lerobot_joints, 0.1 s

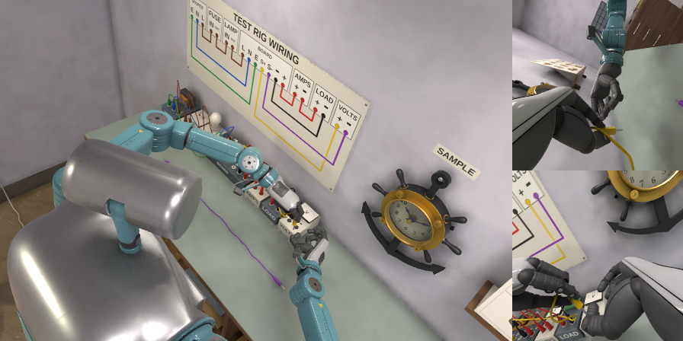R joints 57 47 -74 110 -3 -27 145, 559 -64 164, 26 90 -34, 96 -28 0, 13, tips 18 27 106, 17 67 108, 6 44 74. L joints 87 29 -89 86 113 -27 -57, 566 -24 182, 35 -36 -86, 1 92 -38, 1, tips 15 -34 124, 16 -55 125, 6 -45 63. Torso joints 296. Base. Camera -79 -393 1136, 52 44 -73, 75 -65 13
{"right_j1.pos": 57.1, "right_j2.pos": 46.8, "right_j3.pos": -73.6, "right_j4.pos": 109.5, "right_j5.pos": -3.0, "right_j6.pos": -27.2, "right_j7.pos": 145.2, "right_grip.pos": 14, "right_thumb_x.pos": 17.7, "right_thumb_y.pos": 27.0, "right_thumb_z.pos": 106.3, "right_index_x.pos": 17.4, "right_index_y.pos": 66.7, "right_index_z.pos": 107.7, "right_middle_x.pos": 6.1, "right_middle_y.pos": 43.6, "right_middle_z.pos": 74.0, "left_j1.pos": 87.3, "left_j2.pos": 29.3, "left_j3.pos": -89.5, "left_j4.pos": 86.3, "left_j5.pos": 112.6, "left_j6.pos": -26.5, "left_j7.pos": -57.2, "left_grip.pos": 1, "left_thumb_x.pos": 14.5, "left_thumb_y.pos": -33.8, "left_thumb_z.pos": 124.3, "left_index_x.pos": 16.2, "left_index_y.pos": -54.6, "left_index_z.pos": 125.3, "left_middle_x.pos": 6.5, "left_middle_y.pos": -45.2, "left_middle_z.pos": 63.5, "t1.pos": 296.4, "forward.pos": 0.0, "left.pos": 0.0, "turn_left.pos": 0.0}

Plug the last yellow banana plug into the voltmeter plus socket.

{"right_j1.pos": 58.6, "right_j2.pos": 51.3, "right_j3.pos": -76.8, "right_j4.pos": 111.6, "right_j5.pos": -2.1, "right_j6.pos": -31.8, "right_j7.pos": 145.2, "right_grip.pos": 14, "right_thumb_x.pos": 18.1, "right_thumb_y.pos": 26.6, "right_thumb_z.pos": 106.3, "right_index_x.pos": 17.5, "right_index_y.pos": 67.4, "right_index_z.pos": 107.4, "right_middle_x.pos": 6.0, "right_middle_y.pos": 43.7, "right_middle_z.pos": 74.2, "left_j1.pos": 88.9, "left_j2.pos": 29.7, "left_j3.pos": -92.7, "left_j4.pos": 86.5, "left_j5.pos": 108.2, "left_j6.pos": -27.1, "left_j7.pos": -58.0, "left_grip.pos": 0, "left_thumb_x.pos": 16.3, "left_thumb_y.pos": -46.7, "left_thumb_z.pos": 120.3, "left_index_x.pos": 18.2, "left_index_y.pos": -42.4, "left_index_z.pos": 120.7, "left_middle_x.pos": 6.5, "left_middle_y.pos": -45.1, "left_middle_z.pos": 63.2, "t1.pos": 296.2, "forward.pos": 0.0, "left.pos": 0.0, "turn_left.pos": 0.0}
